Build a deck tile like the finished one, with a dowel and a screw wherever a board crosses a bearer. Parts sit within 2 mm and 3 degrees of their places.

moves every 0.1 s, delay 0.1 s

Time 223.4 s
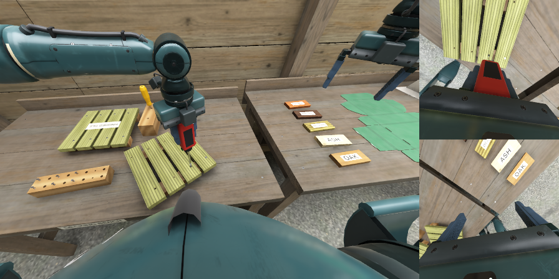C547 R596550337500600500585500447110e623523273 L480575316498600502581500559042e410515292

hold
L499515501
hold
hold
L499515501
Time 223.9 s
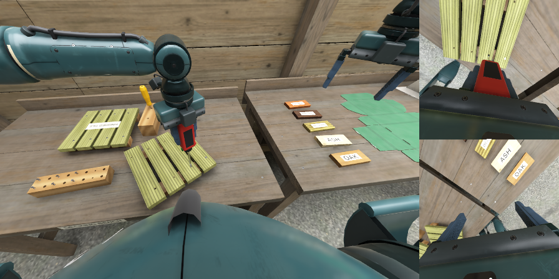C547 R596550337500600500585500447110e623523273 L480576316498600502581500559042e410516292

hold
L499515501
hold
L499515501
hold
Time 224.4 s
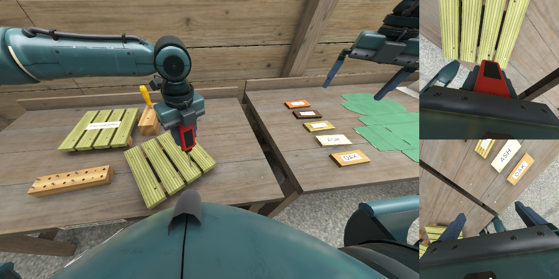C547 R596550337500600500585500447110e623523273 L480576316499600502581500559042e410516292

L499515501
hold
L499515501
hold
L499515501
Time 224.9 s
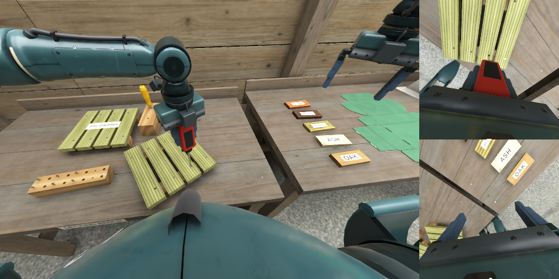C547 R596550337500600500585500447110e623523273 L480577316499600502581500559042e410516292

hold
L499515501
hold
L500515501
L500515501
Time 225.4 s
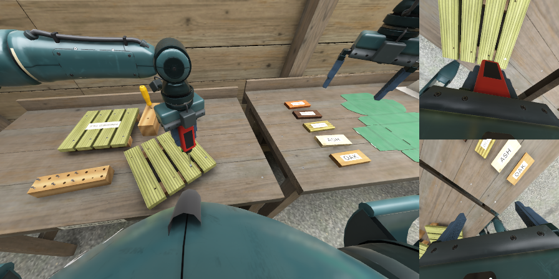C547 R596550337500600500585500447110e623523273 L480577316499600502581500559042e410516292

L499515501
L499515501
L499515501
hold
L499515501
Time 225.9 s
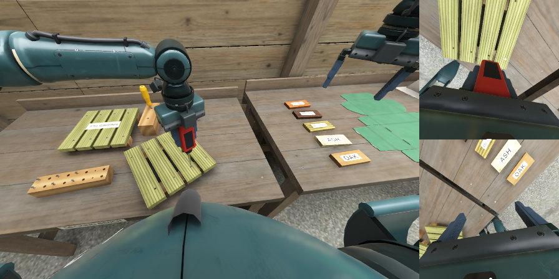C547 R596550337500600500585500447110e623523273 L480578316499600502580500559042e410517292

L499515501
L499515501
hold
L499515501
L499515501
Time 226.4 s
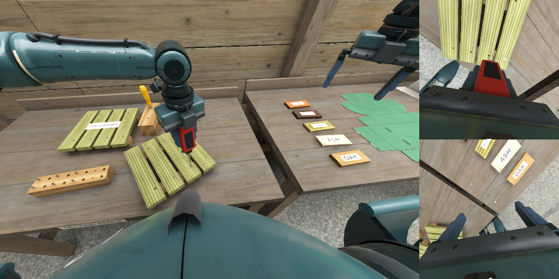C547 R596550337500600500585500447110e623523273 L480578316499600502580500559042e410517292

L499515501
L499515501
L499516501
hold
hold
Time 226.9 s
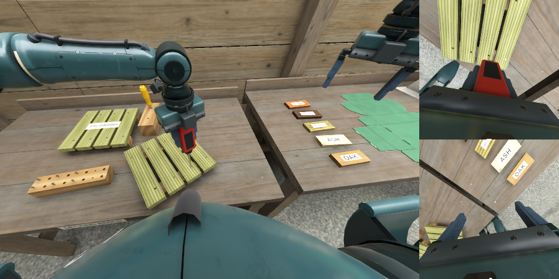C547 R596550337500600500585500447110e623523273 L480578316499600502580500560042e410517292

hold
hold
L500515501
hold
L499515501
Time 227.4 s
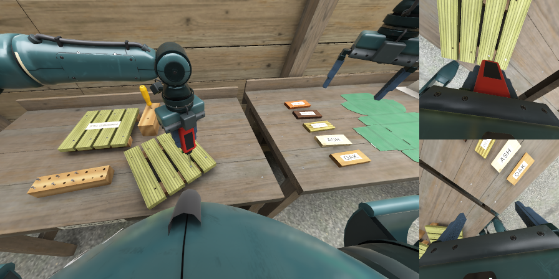C547 R596550337500600500585500447110e623523273 L480579316499600502580500560042e410517292

L499515501
L499516501
hold
hold
hold
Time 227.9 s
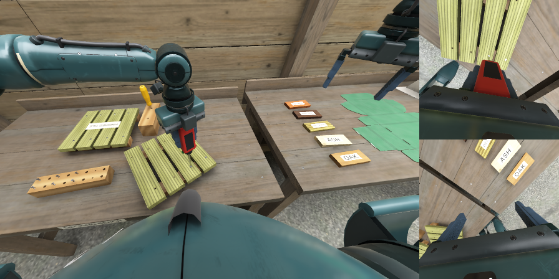C547 R596550337500600500585500447110e623523273 L480579316499600502580500560042e410517292

hold
L499515501
L499515501
L499516501
hold
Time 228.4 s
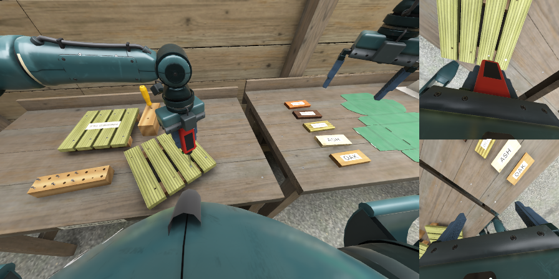C547 R596550337500600500585500447110e623523273 L480580316499600502580500560042e410518292

hold
hold
hold
hold
L499516501
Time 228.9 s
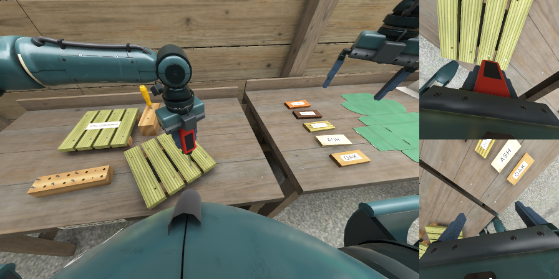C547 R596550337500600500585500447110e623523273 L480580316499600502580500560042e410518292

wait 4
L499515501
hold
hold
hold
L500507500
L499498500
L495490500
L488483499
L475486497
L464492495
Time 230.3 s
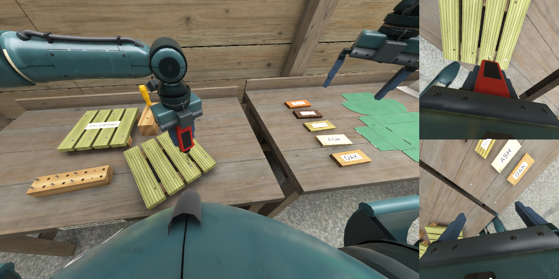C548 R596550337500600500585500447110e623523272 L478576315499600502581499558042e407516290

L454496494
L449498494e459503470
L447499493499500500500e461505467
L448499493e463507465
L448498493499500500500e467507464
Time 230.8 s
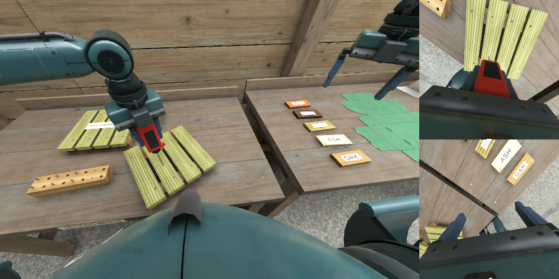C548 R596550337500600500585500447110e623523273 L453574312499600502581499558042e387518276

L447498493
L447499493
L448499494
L448499494499500500500
L447498493
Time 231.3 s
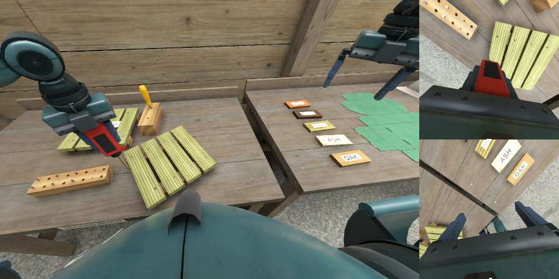C548 R596550337500600500585500447110e623523272 L425574308500600502581499558042e372524255

L447498493
L448499493
L448499493
L450498494499500500500
L457499495
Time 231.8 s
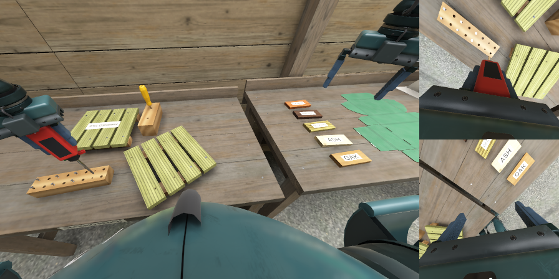C548 R596550337500600500585500447110e623523272 L396573304500600501581499558042e365530237

L465501496
L475504496
L482506498
L491504499
hold
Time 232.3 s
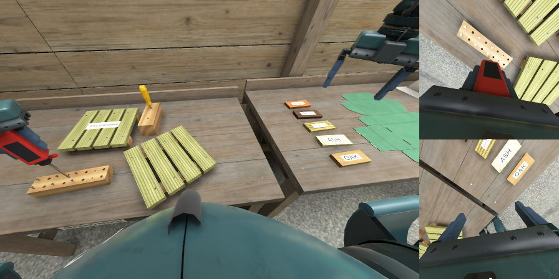C548 R596550337500600500585500447110e623523272 L379575302500600500581500558042e364533230

L501499500
hold
hold
L501504499502500501500
L502508497503500501500
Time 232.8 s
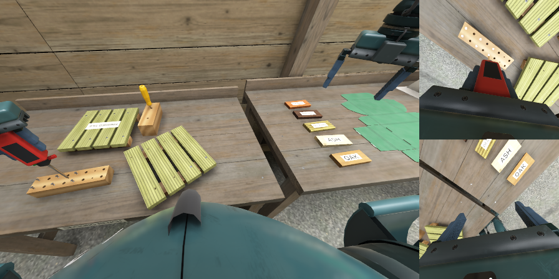C548 R596550337500600500585500447110e623523272 L378576302499600501582500558042e364534229

L501508497502500501500
L500507498
L500506500
L500504500
L500504500
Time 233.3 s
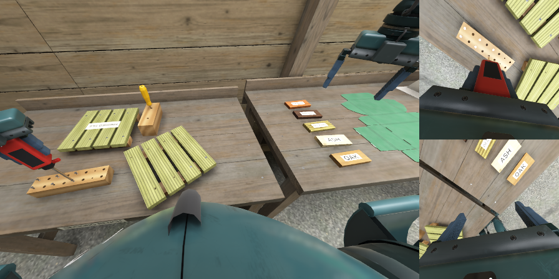C548 R596550337500600500585500447110e622523273 L378579301498600503582500558042e363535227

L500503500
hold
hold
hold
L500501500
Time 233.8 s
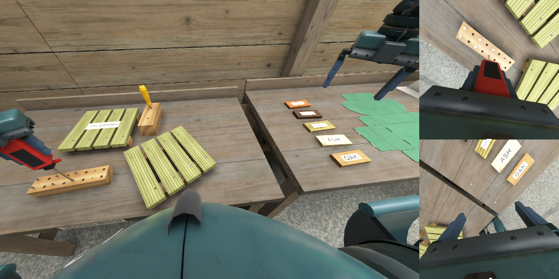C548 R596550337500600500585500447110e623523273 L378580301498600503581500558042e363535227

L500492500
L500481500
L501469500
L506467500e501491504
L519476501e501490507
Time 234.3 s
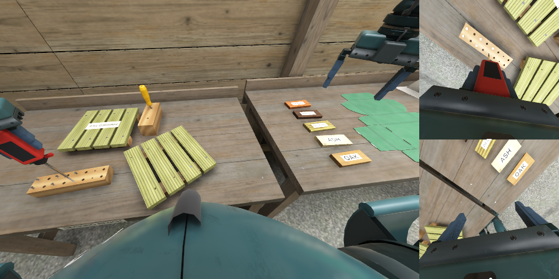C548 R596550337500600500585500447110e623523272 L379571301498600503582500558042e364534228

L534486502e502490512
L545493503
L550496503499500499500
L552497503
L552497503
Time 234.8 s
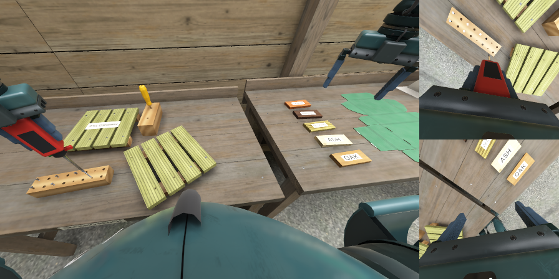C548 R596550337500600500585500447110e623523272 L400565302498600502581500558042e365528236

L552497502
L552497502e513484531
L552497503499500499500e516482533
L552497503e520483535
L552497503e523485536
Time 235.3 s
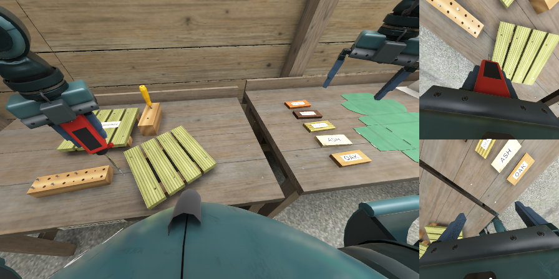C548 R596550337500600500585500447110e623523272 L428564304499600501581500558042e371521253

L552496503e526485536
L552496503500500499500e529486535
L550497502e531487532
L543499502e529490527
L534500502500500499500e524492520
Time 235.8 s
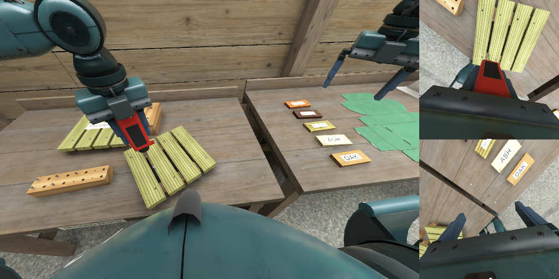C548 R596550337500600500585500447110e623523272 L457563305499600501581500558042e389512275

L525503502
L517505501
L509504500
L503501500
hold
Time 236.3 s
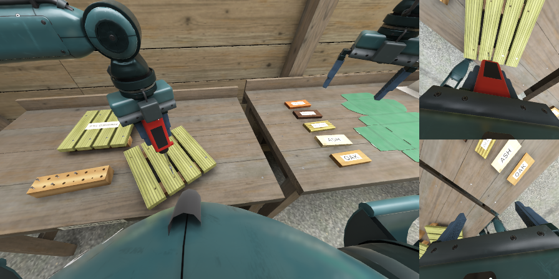C548 R596550337500600500585500447110e623523272 L466565306500600500581499558042e395511280

hold
hold
L501504498501500501500
L503508496502500502500
L503509497
L501509498
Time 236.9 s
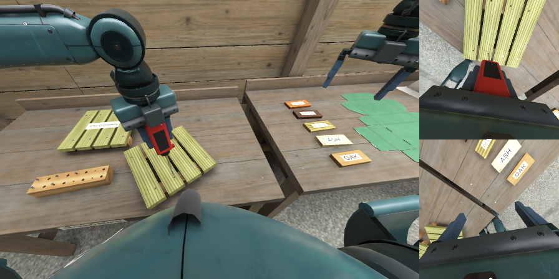C548 R596550337500600500585500447110e623523272 L466568305499600502581500558042e396511281

L500511500
L500512500
L500512500
L500510500
L500508500
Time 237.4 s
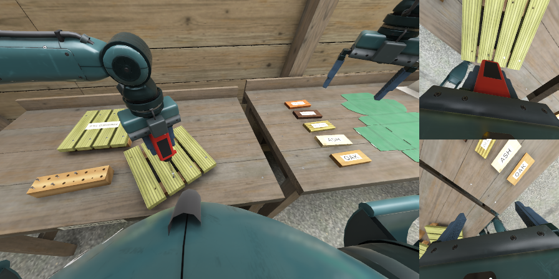C548 R596550337500600500585500447110e623523272 L466574305499600502581500558042e396514282

L500509500
L500510500
hold
hold
hold
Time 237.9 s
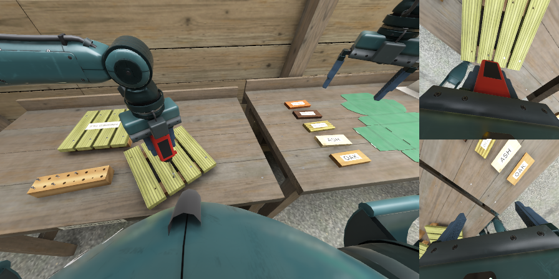C548 R596550337500600500585500447110e623523273 L467574305498600503581500558042e396514283

L499510500
L500512500
L500513500
hold
L499513501
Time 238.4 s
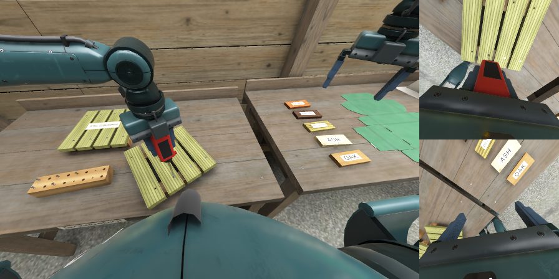C547 R596550337500600500585500447110e623523273 L466575305498600502581500559042e396515283

L499513501
L500514501
hold
hold
hold
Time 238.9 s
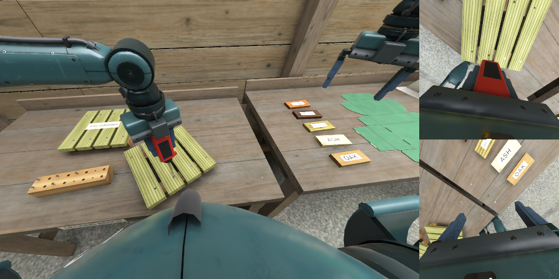C547 R596550337500600500585500447110e623523273 L466575305498600502581501559042e396515283

L499513500
L499514500
hold
hold
L500514501
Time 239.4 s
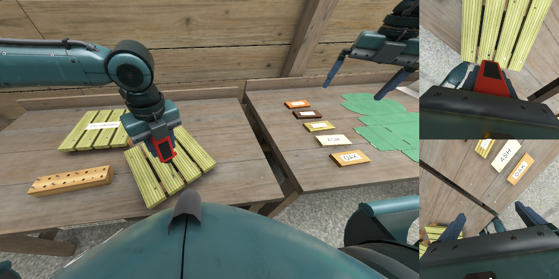C547 R596550337500600500585500447110e623523273 L466576305498600502581500559042e396515283

hold
hold
hold
L500514500
hold
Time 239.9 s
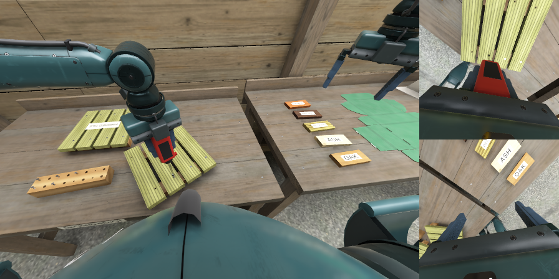C547 R596550337500600500585500447110e623523273 L466576305498600502581501559042e396515283

hold
L500514501
hold
hold
hold
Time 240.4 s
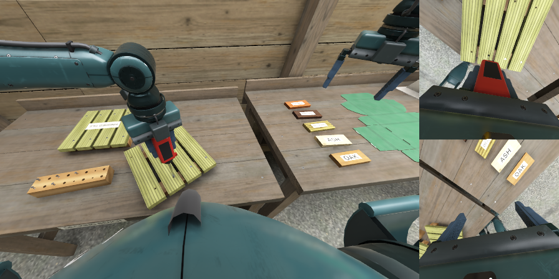C547 R596550337500600500585500447110e623523273 L466577305498600502581501559042e396516283

L499514501
hold
hold
L500514500
hold
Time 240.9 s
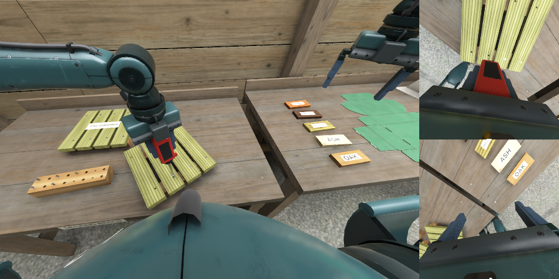C547 R596550337500600500585500447110e623523273 L466577305498600502581501559042e396516283

hold
L500514501
hold
hold
L499514501
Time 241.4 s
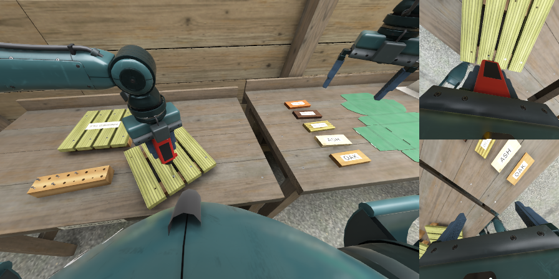C547 R596550337500600500585500447110e623523273 L466578305498600502581501559042e396516283

hold
L500514501
hold
L500514500
hold
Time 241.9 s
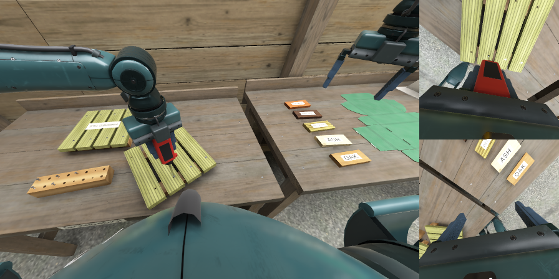C547 R596550337500600500585500447110e622523273 L466578305498600502580501559042e396516284

L499514501
hold
L500514501
hold
L500514501
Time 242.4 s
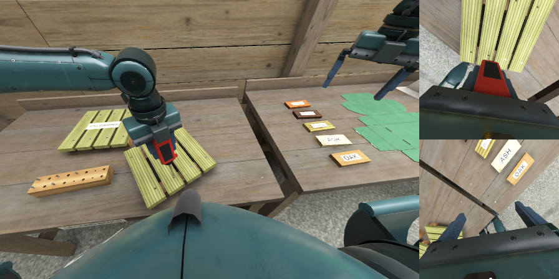C547 R596550337500600500585500447110e623523273 L466578305498600502580501559042e396517284

hold
L499514501
hold
L500514500
L500514500
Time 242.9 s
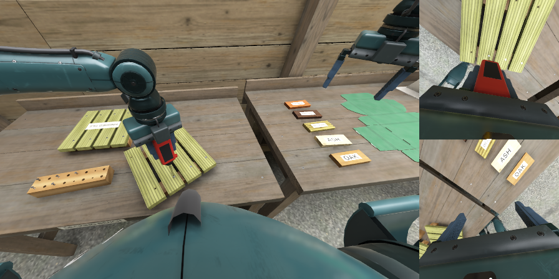C547 R596550337500600500585500447110e623523273 L466579305498600502580501560042e396517284

L500514501
L499514501
hold
L500514501
L500514501
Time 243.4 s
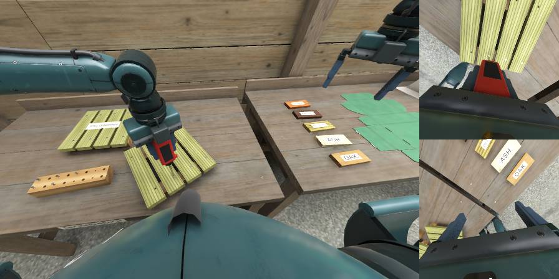C547 R596550337500600500585500447110e623523273 L466579305498600502580500560042e396517284

hold
L499514500
L499514500
L500515501
L500514501
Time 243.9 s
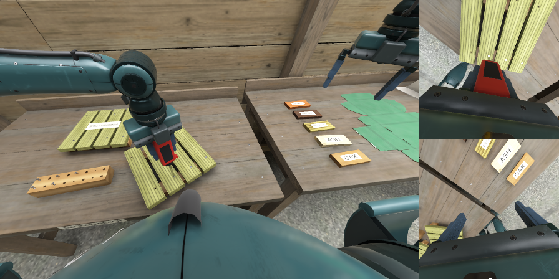C547 R596550337500600500585500447110e623523273 L466579305498600502580500560042e396517284

hold
L499514501
hold
L500514501
L500514500
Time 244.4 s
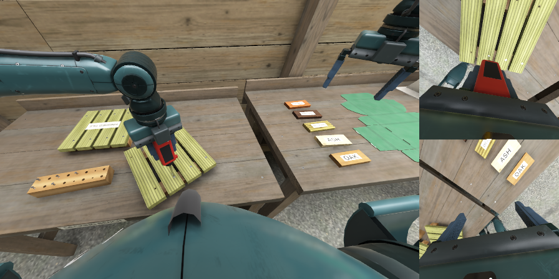C547 R596550337500600500585500447110e623523273 L466580305498600502580501560042e396517284

L500515500
hold
L499514501
hold
hold
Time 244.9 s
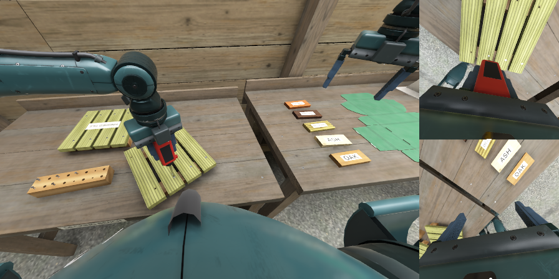C547 R596550337500600500585500447110e622523273 L466580305498600502580501560042e396517284

L500515501
hold
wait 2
L500506500
L499498500
L495490500
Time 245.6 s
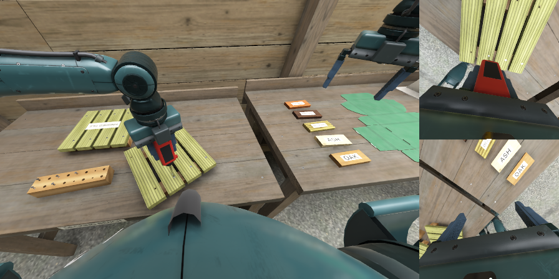C548 R596550337500600500585500447110e623523273 L466579305498600502581501559042e396517283

L489484500
L476486501
L463492502
L453496503
L449498503
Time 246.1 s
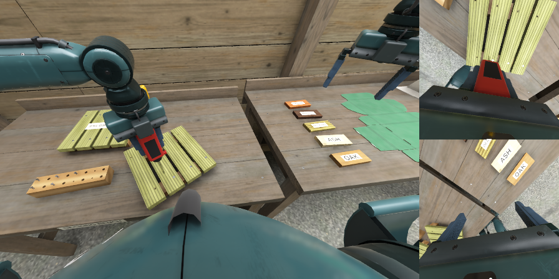C548 R596550337500600500585500447110e622523272 L456574305499600502582499558042e387517276

L448499503499500500500e471508464
L447499503e475508464
L448498503e478509465
L448498503
L448498503
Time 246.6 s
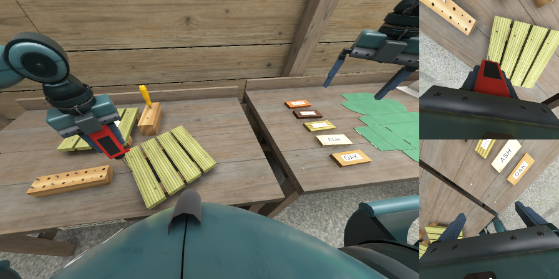C548 R596550337500600500585500447110e623523272 L428574307499600502582500558042e372522257

L448498503499500500500
L448498503
L448498503
L448499502
L450499502
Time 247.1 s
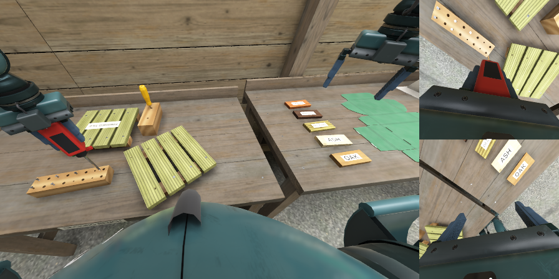C548 R596550337500600500585500447110e623523272 L400573308500600501582500558042e366528242

L457499502499500500500
L466500502e499499494
L475504502
L483506502
L491504501
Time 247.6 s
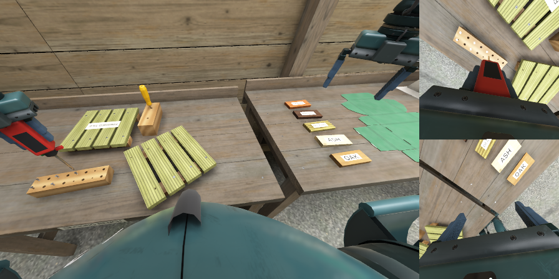C548 R596550337500600500585500447110e623523272 L378574309500600500582500558042e365530236

hold
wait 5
L501499500
hold
hold
hold
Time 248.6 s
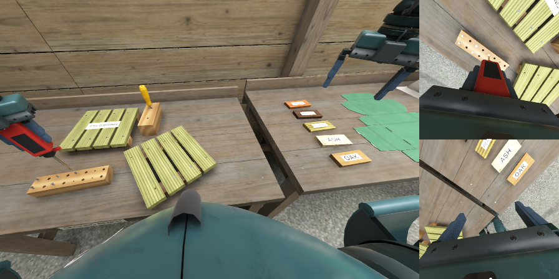C548 R596550337500600500585500447110e623523272 L376575309500600500582500558042e365530236

L501504498501500500500
L502509497502500501500
L502510497502500501500
L501507498
L500505500
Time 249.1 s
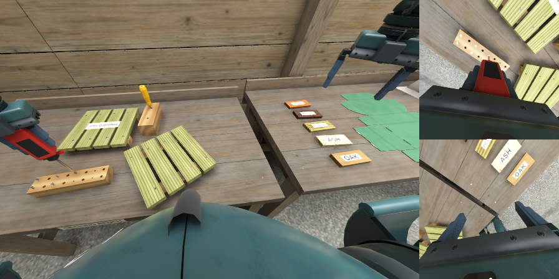C548 R596550337500600500585500447110e623523272 L377579309499600502582499558042e364532234

L500505500
L500506500
hold
hold
hold
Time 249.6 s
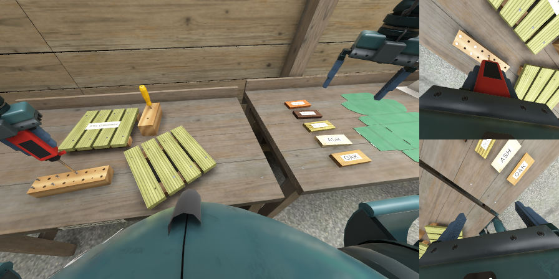C548 R596550337500600500585500447110e622523273 L377580309499600503582500558042e364532234

hold
L500502499
L500493499
L500482499
L501470500
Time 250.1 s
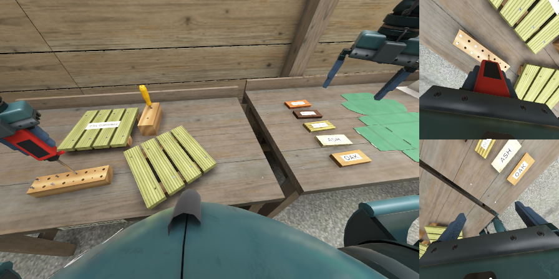C548 R596550337500600500585500447110e623523272 L377576308499600502582499558042e364531234

L506466499
L520475497
L534486494
L544493492e502493506
L550495491e503491509
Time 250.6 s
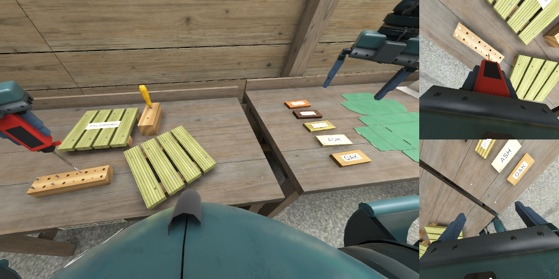C548 R596550337500600500585500447110e623523272 L387566307499600502582500558042e365529236

L552496491e504491513
L551497491499500499500e505491516
L551497491
L552497491
L552497490
